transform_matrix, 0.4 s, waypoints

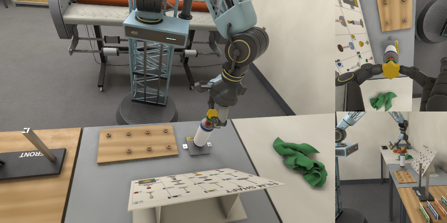R 645 363 233, 0 0 -100, -99 -12 0, 37, tips 0 -32 159, 30 124 157, 0 28 161, -30 125 157. Base. Camera 1073 194 701, -66 0 -75, -13 99 11
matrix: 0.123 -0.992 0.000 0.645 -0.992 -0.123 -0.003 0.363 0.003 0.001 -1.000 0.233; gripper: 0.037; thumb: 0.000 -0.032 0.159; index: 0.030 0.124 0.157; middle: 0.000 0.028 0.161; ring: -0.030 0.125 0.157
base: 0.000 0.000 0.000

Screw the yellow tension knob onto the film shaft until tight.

matrix: -0.038 -0.999 -0.001 0.645 -0.999 0.038 -0.003 0.363 0.003 0.001 -1.000 0.233; gripper: 0.022; thumb: 0.000 -0.030 0.158; index: 0.030 0.115 0.164; middle: 0.000 0.016 0.156; ring: -0.030 0.115 0.165
